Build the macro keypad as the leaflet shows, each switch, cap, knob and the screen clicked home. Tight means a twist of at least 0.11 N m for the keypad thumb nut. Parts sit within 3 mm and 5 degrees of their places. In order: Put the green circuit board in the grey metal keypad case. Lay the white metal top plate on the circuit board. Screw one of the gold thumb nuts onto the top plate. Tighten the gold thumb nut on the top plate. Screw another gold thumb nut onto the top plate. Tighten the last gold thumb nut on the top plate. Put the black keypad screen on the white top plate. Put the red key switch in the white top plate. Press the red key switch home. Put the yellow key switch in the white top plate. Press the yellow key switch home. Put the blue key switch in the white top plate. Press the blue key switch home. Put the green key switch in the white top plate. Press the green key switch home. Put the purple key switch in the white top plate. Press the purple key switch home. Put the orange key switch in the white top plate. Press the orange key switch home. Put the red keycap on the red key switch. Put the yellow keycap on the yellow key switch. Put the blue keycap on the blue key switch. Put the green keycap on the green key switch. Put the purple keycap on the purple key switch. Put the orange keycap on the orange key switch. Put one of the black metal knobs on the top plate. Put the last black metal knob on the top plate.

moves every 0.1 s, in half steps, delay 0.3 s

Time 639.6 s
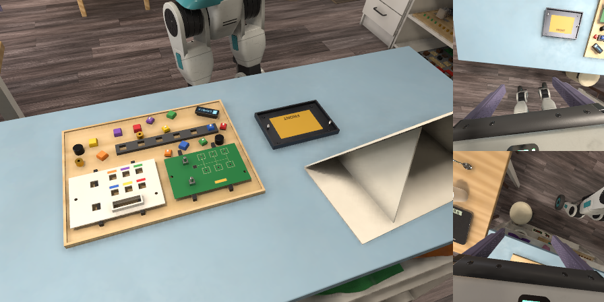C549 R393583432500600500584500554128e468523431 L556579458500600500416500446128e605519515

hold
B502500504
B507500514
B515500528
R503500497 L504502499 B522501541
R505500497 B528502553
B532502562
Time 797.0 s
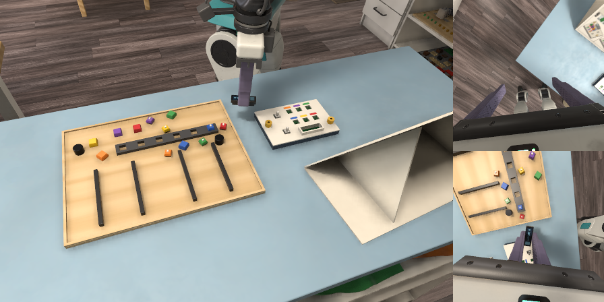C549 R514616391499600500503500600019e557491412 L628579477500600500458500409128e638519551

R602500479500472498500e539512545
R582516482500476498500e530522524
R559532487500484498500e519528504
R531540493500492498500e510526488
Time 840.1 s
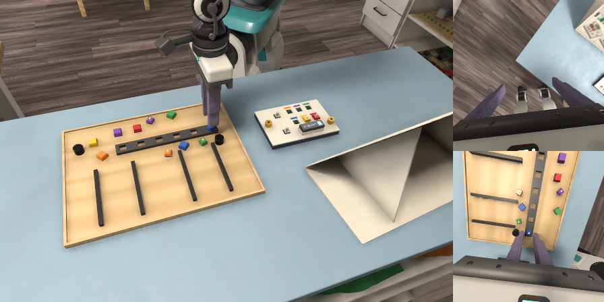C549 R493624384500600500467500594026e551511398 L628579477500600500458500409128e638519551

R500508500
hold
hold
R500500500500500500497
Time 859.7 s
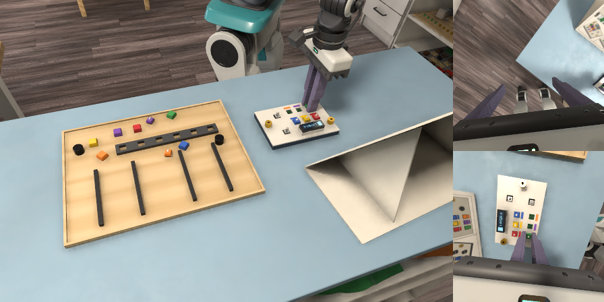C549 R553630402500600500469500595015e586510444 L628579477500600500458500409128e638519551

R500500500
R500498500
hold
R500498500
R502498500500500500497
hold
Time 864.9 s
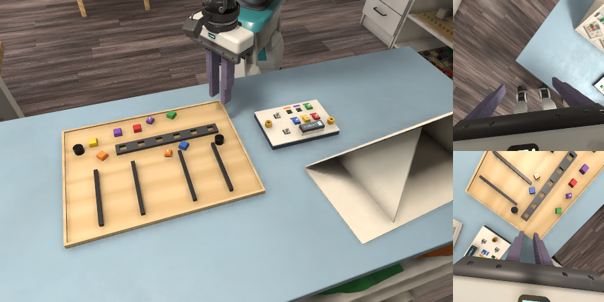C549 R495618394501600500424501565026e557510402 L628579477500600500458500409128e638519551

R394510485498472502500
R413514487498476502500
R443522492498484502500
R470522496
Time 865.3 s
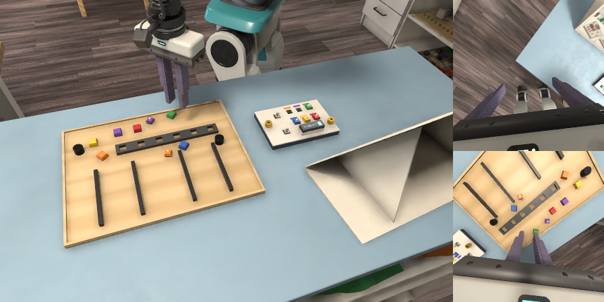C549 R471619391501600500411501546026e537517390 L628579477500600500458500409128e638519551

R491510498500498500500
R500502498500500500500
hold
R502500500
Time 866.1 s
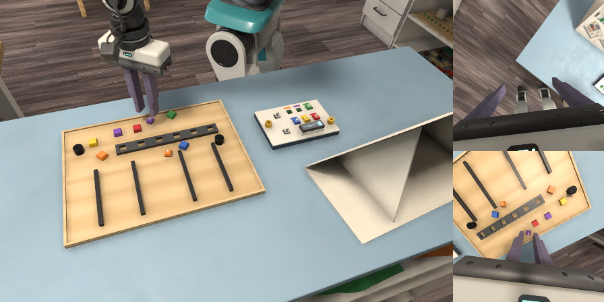C549 R457624389500600500406500535026e523522386 L628579477500600500458500409128e638519551

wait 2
R500516502500498500500
R500532502500496500500
R498534502
R498528502
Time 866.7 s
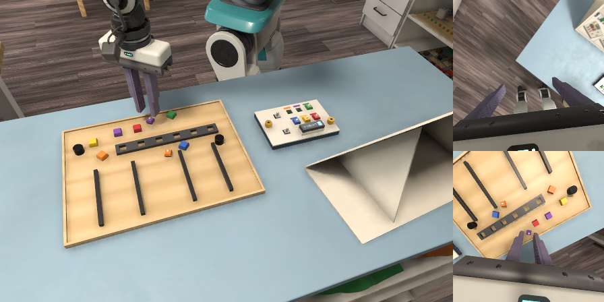C549 R457624389500600500406500535026e523521386 L628579477500600500458500409128e638519551

R500518500
R500508500
hold
hold
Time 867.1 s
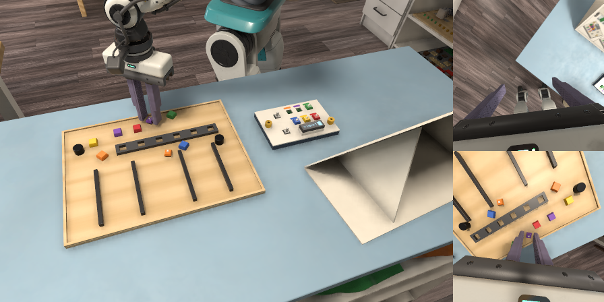C549 R457631390500600500406500533026e520523386 L628579477500600500458500409128e638519551

R500500500500500500497
R500500500500500500496
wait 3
R500500500500500500497
hold
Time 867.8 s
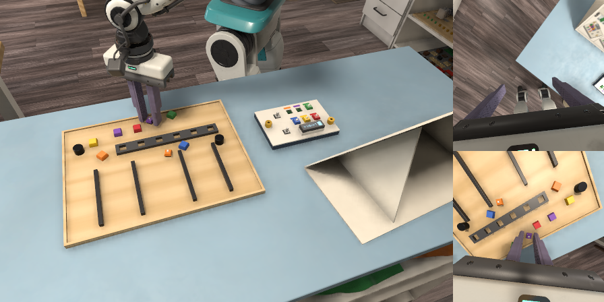C549 R457632390500600500406500533026e520523386 L628579477500600500458500409128e638519551

R500500500500500500497
hold
R500500500500500500497
hold
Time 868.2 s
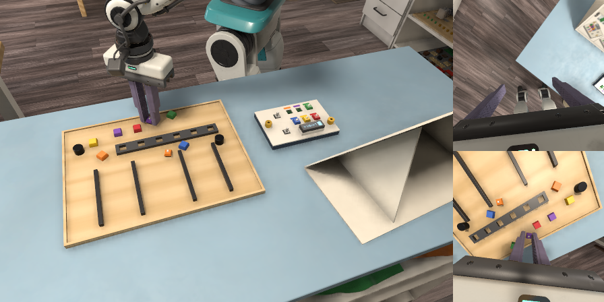C549 R457632390500600500406500533019e520523386 L628579477500600500458500409128e638519551

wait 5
R498500500
hold
hold
hold
R502478500500500500492
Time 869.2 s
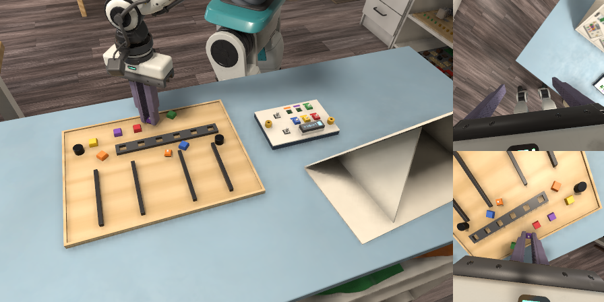C549 R457632390500600500406500533015e520523386 L628579477500600500458500409128e638519551

R508454500500502500492
R531446503500508500492
R557450508500518500500
R582464510500524500500
R597480513502528500500
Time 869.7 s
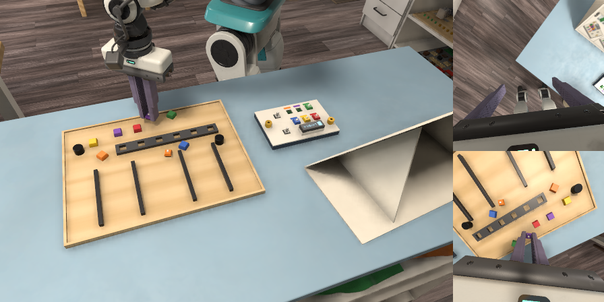C549 R457627390500600500406500534015e523522386 L628579477500600500458500409128e638519551

R604488514502530500500
R604490514502530498500
R604492514500530498500
R605492513500530498500
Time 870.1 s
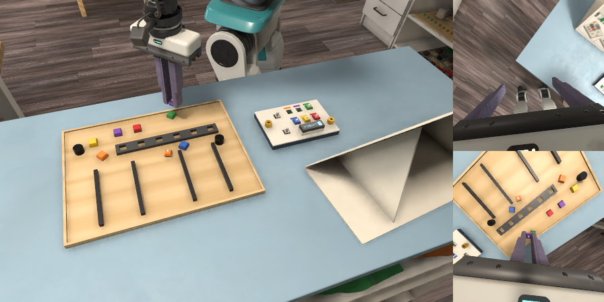C549 R474618392499600499413500549015e541515392 L628579477500600500458500409128e638519551

R605494513502530500500
R604496514502532500500
R604496514500532498500
R604498514500530498500
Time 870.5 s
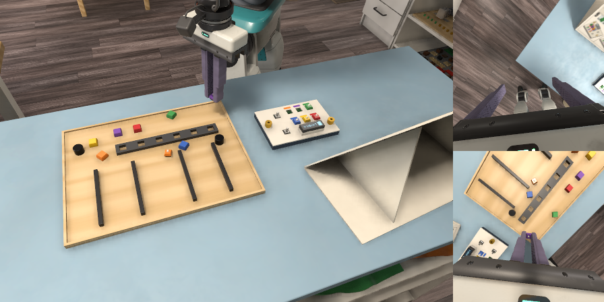C549 R497616394500600499427500568015e560509405 L628579477500600500458500409128e638519551

R603500512502530500500
R605500511502532498500
R601504512500532498500
R591512512500528498500e524496568
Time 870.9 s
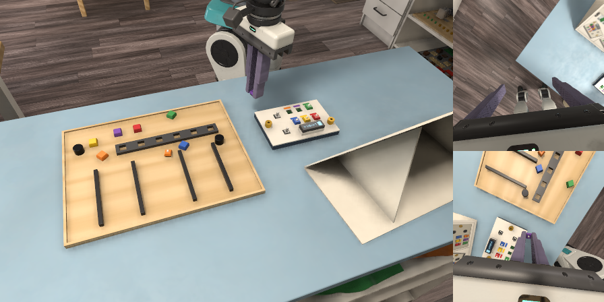C549 R520616397499600499444500583015e575504424 L628579477500600500458500409128e638519551

R563528508502518498500e516508533
R535542502502510500500e511524504
R515548501
R502542500
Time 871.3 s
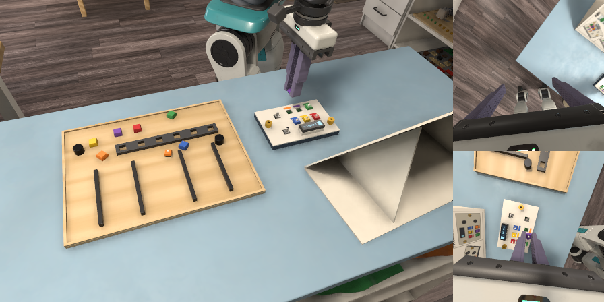C549 R542617400499600499464500593015e583502442 L628579477500600500458500409128e638519551

R498524500498500498500
hold
hold
hold
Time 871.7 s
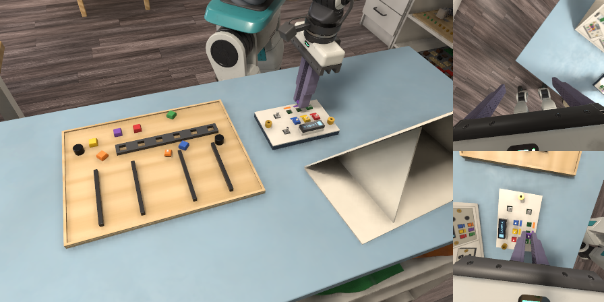C549 R546626401500600501469499595015e585509441 L628579477500600500458500409128e638519551

R502504498
R503508497
R502510500
R500510500
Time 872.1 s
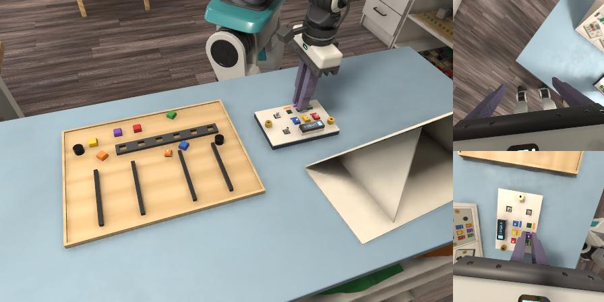C549 R546627401500600500469500595015e585509441 L628579477500600500458500409128e638519551

R500510500
R500508500
R500506500
hold
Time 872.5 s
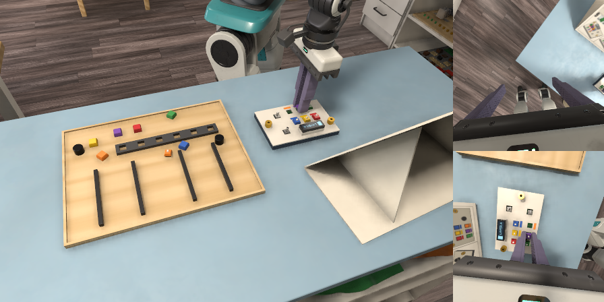C549 R547629400500600500469500595015e586511440 L628579477500600500458500409128e638519551

hold
R502502500500500500510
R502502500500500500505
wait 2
R500500500
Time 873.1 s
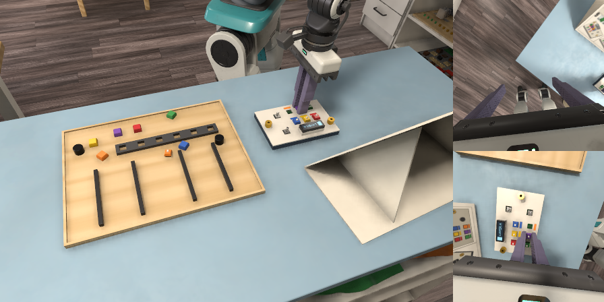C549 R547630400500600499469501595015e586512440 L628579477500600500458500409128e638519551

R500498500
hold
R500498500
R500498500500500500497
hold
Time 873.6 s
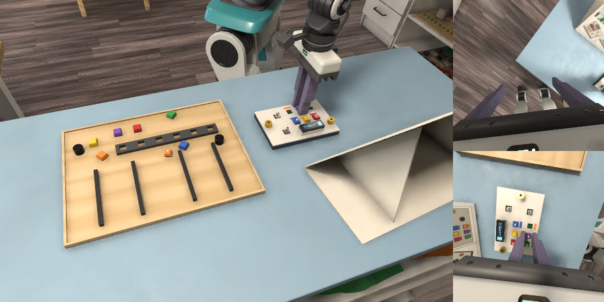C549 R547630400500600500469500595020e586512440 L628579477500600500458500409128e638519551

hold
hold
R500500500500500500497
hold
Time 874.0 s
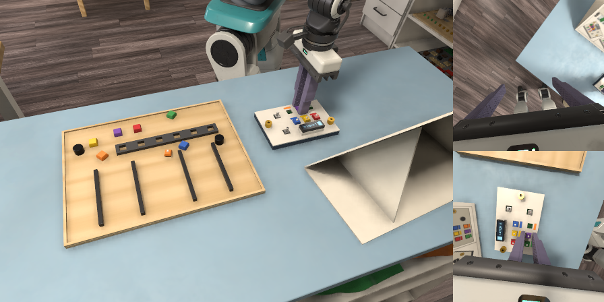C549 R547630400500600499469500595018e586511440 L628579477500600500458500409128e638519551

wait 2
R500500500500500500492
R500500500500500500492
R500500500500500500493
R500502500
R500508500
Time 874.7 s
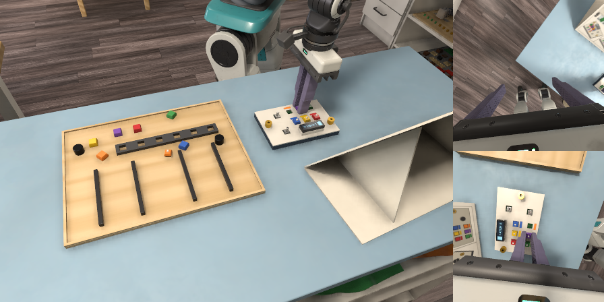C549 R547630400500600499469501595015e586511440 L628579477500600500458500409128e638519551

R500514500
R500520500
R500522500
R500522500
R500520500
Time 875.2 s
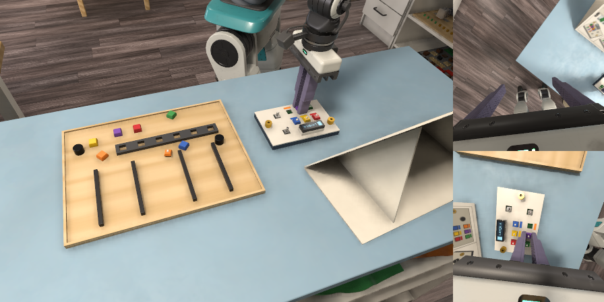C549 R547630400500600499469501595015e586512440 L628579477500600500458500409128e638519551

R500508500
R500494500
R500492500
hold
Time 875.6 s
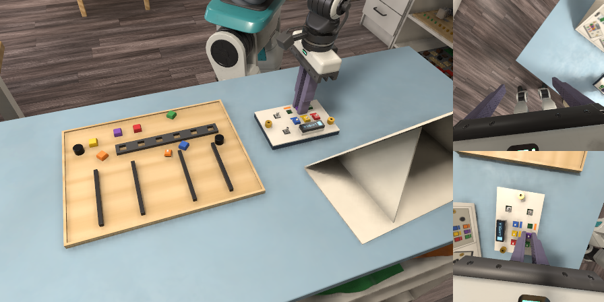C549 R547630400500600499469501595015e586512440 L628580477500600500458500409128e638519551

R500494500500500500500
hold
R500502500
hold
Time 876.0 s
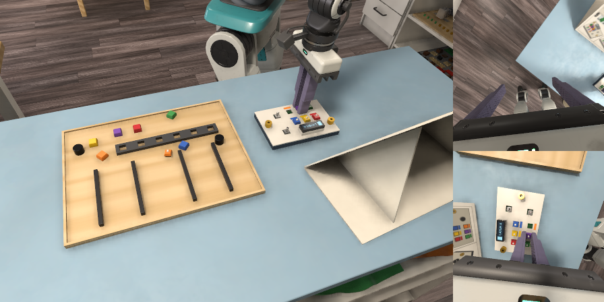C549 R547629400500600500469500595015e586512440 L628579477500600500458500409128e638519551

hold
hold
R500492500
R500484500
R500488500
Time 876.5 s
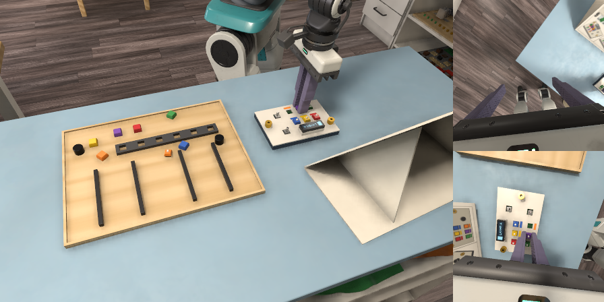C549 R547629400500600500469500595015e586511440 L628579477500600500458500409128e638519551

hold
hold
R500502500
R500506500
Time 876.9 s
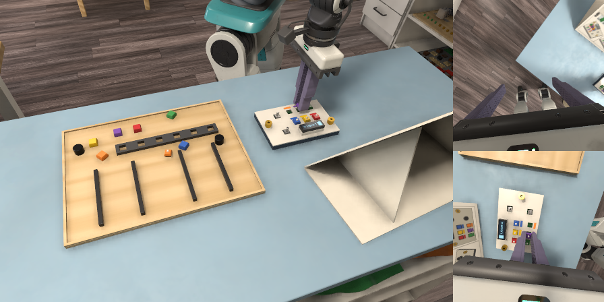C549 R547627400500600500469500595015e585510441 L628579477500600500458500409128e638519551

R500508500
R500510500
R500510500
R500510500
hold
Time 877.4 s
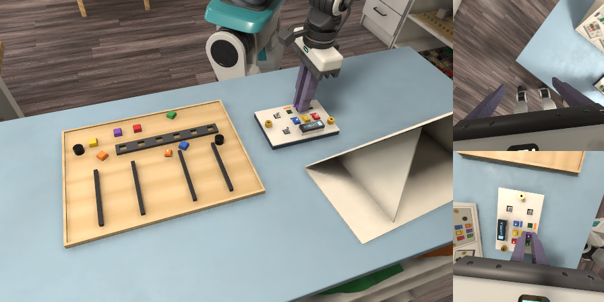C549 R547628400500600500469500595015e586511441 L628579477500600500458500409128e638519551

hold
hold
hold
R500502500500500500510
R500502500500500500505
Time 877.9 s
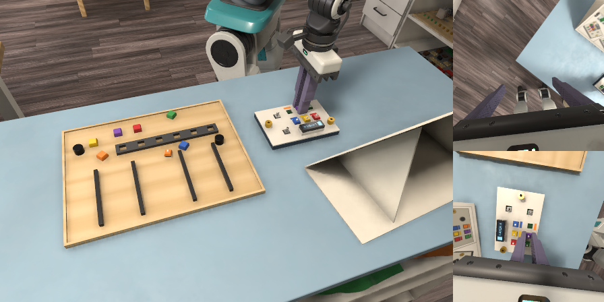C549 R547630400500600500469500595015e586512440 L628579477500600500458500409128e638519551

hold
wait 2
R500502500
R500504500
hold
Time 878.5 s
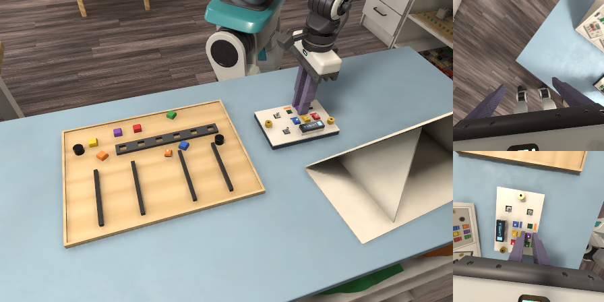C549 R547630400500600500469500595020e586512440 L628579477500600500458500409128e638519551

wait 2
R500500500
R500498500e497492497
hold
R500498500
hold
R500498500500500500497
R500500500500500500496
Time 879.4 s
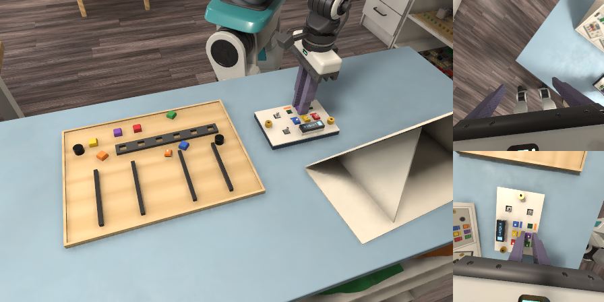C549 R547630400500600500469500595020e585511440 L628579477500600500458500409128e638519551

R500500500
hold
R500500500500500500497
hold
hold
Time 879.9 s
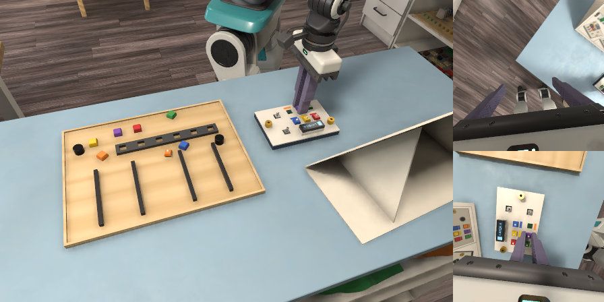C549 R547630400500600500469500595015e585511440 L628579477500600500458500409128e638519551

hold
R500500500500500500492
R500500500500500500492
R500500500500500500493
R500502500
R500508500
R500514500
R500520500
R500524500
R500524500
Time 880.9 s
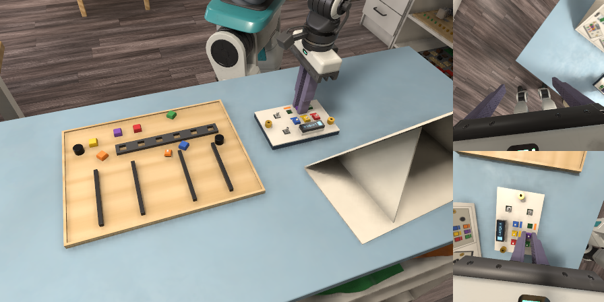C549 R547630400500600500469500595015e585511439 L628579477500600500458500409128e638519551

R500522500
R500508500
R500496500
R500492500
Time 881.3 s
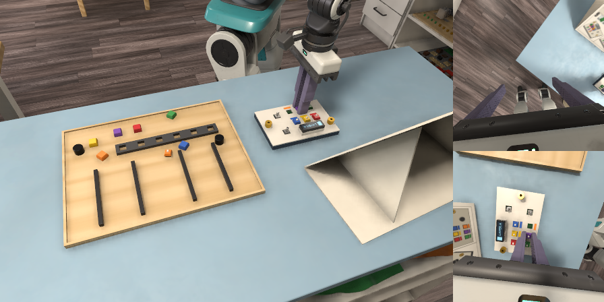C549 R547630400500600500469500595015e586512439 L628579477500600500458500409128e638519551

hold
hold
R500498500
hold
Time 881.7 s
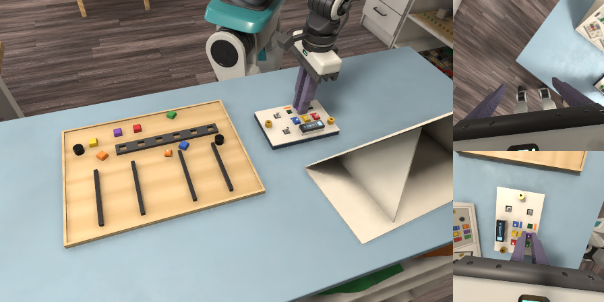C549 R547630400500600500469500595015e586511440 L628580476500600500458500409128e638519551

hold
hold
R500492500
R500486500
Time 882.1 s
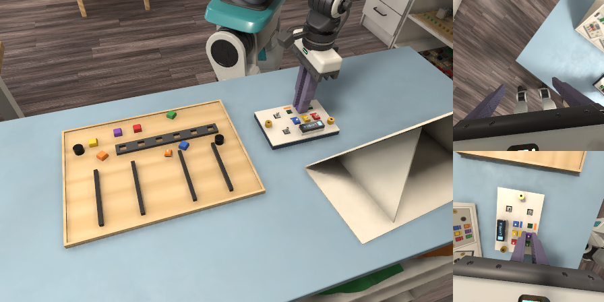C549 R547629400500600500469500595015e585511440 L628579477500600500458500409128e638519551

R500488500
hold
hold
hold
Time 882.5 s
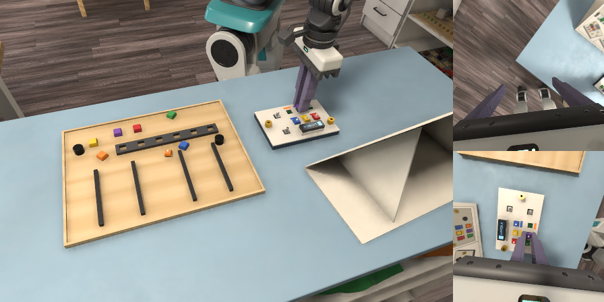C549 R547628400500600500469500595015e585510441 L628579477500600500458500409128e638519551

R500504502
R500506500
R500508500
R500510500
R500510500
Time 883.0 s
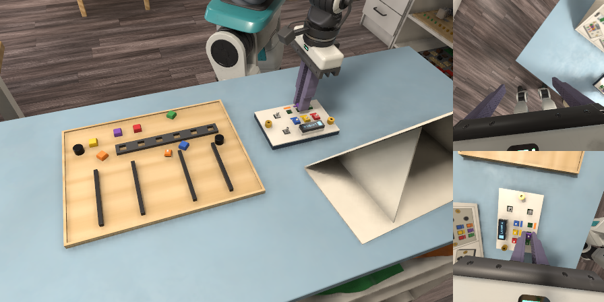C549 R547627400500600500469500595015e585510441 L628579477500600500458500409128e638519551

R500508500
R500506500
hold
hold
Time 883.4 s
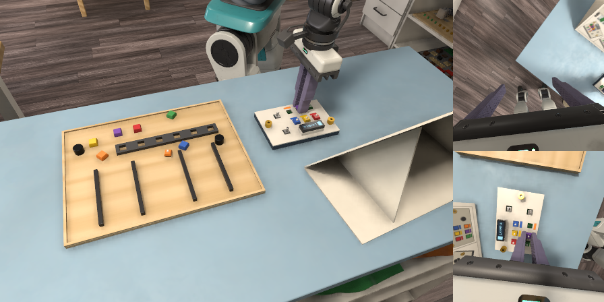C549 R547629400500600500469500595015e586511440 L628579477500600500458500409128e638519551

R500502500500500500510
R500502500500500500505
hold
hold
hold
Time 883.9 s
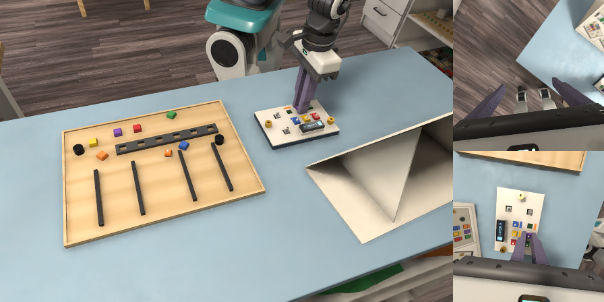C549 R547630400500600500469500595015e586512440 L628579477500600500458500409128e638519551

R500504500
hold
hold
hold
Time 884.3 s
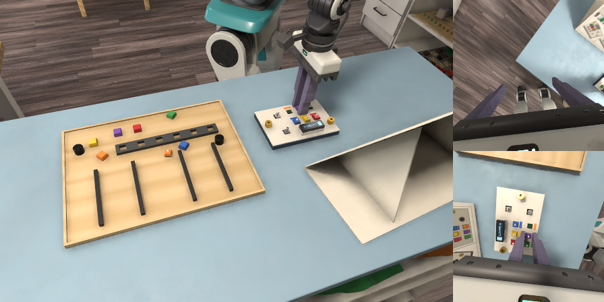C549 R547630400500600500469500595020e586512440 L628579477500600500458500409128e638519551

hold
R500500500
R500498500
hold
R500498500
R500498500500500500497
hold
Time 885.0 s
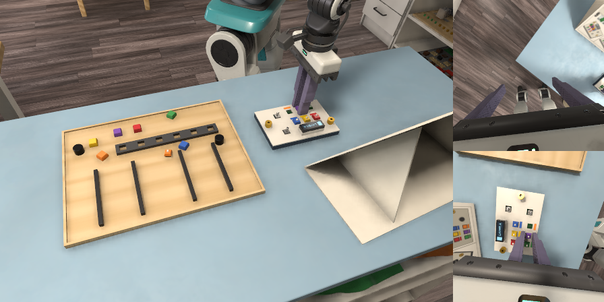C549 R547630400500600500469500595020e586512440 L628580477500600500458500409128e638519551

hold
hold
R500500498500500500497
hold
R500500500
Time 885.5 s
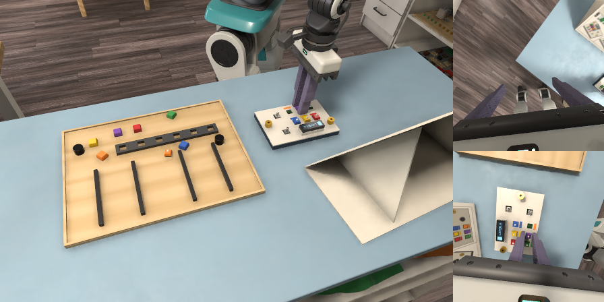C549 R547630400500600500469500595017e586511440 L628579477500600500458500409128e638519551

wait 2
R500500500500500500492
R500500500500500500492
R500500500500500500493
R500502500
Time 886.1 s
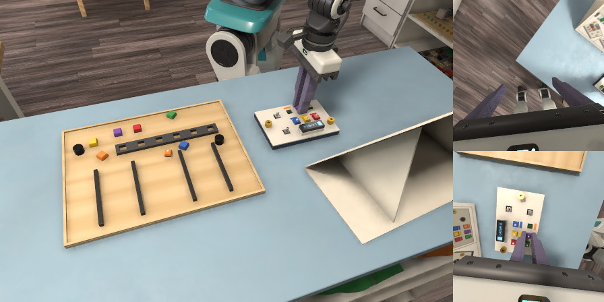C549 R547630400500600500469500595015e586511440 L628579477500600500458500409128e638519551

R500508500
R500516500
R500522500
R500526500
R500526500
R500522500
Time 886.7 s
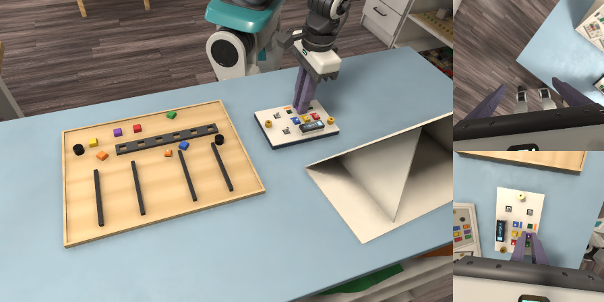C549 R547630400500600500469501595015e586512440 L628579477500600500458500409128e638519551

R500508500
R500496500
R500492500
hold
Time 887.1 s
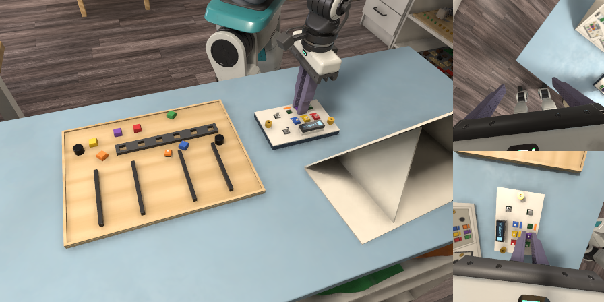C549 R547630400500600500469500595015e586512439 L628580477500600500458500409128e638519551

hold
hold
R500496500
hold
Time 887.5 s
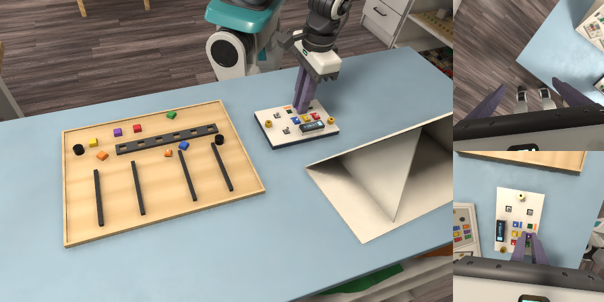C549 R547630400500600500469500595015e586512440 L628579477500600500458500409128e638519551

hold
R500496500500500500510
R500494500500500500507
hold
R500496500
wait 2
R500496500
R498476500e493476504
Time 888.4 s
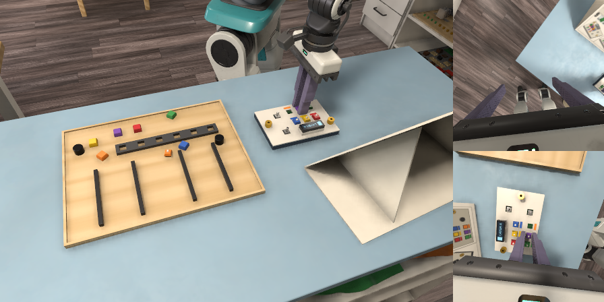C549 R547630400500600500469500595022e586512440 L628579477500600500458500409128e638519551

R493456497
R468448487500502500500
R440452472500506500500
R417472461500510500500
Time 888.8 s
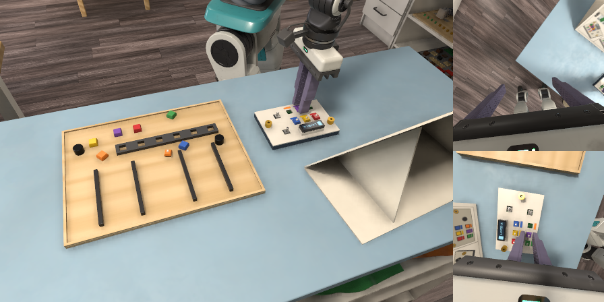C549 R547627400500600500469500595022e585509440 L628580477500600500458500409128e638519551

R406490456500512500500
R402498455500512500500
R399500453500512502500e442514408
R399502453500512502500
